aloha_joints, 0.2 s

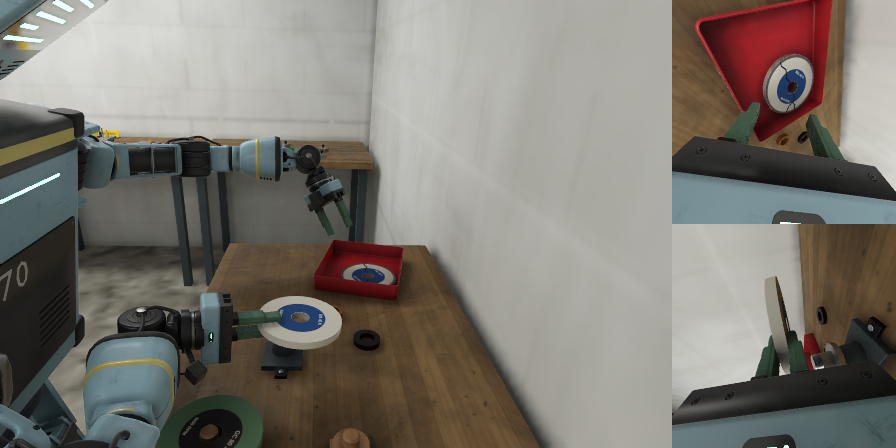R joints 68 15 -100 116 -31 -87 2, 440 50 138, 95 28 -10, -9 -3 -100, 13. L joints 81 61 -68 57 -73 66 36, 587 506 133, 42 -39 -82, 61 -55 57, 66. Torso joints 505. Camera 499 -568 572, 7 93 -37, 100 -6 3
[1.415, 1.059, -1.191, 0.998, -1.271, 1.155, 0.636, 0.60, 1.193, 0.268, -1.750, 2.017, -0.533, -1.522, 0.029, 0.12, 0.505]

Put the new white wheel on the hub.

[1.417, 1.062, -1.191, 1.004, -1.272, 1.155, 0.638, 0.60, 1.152, 0.151, -1.783, 1.931, -0.619, -1.581, 0.039, 0.00, 0.505]
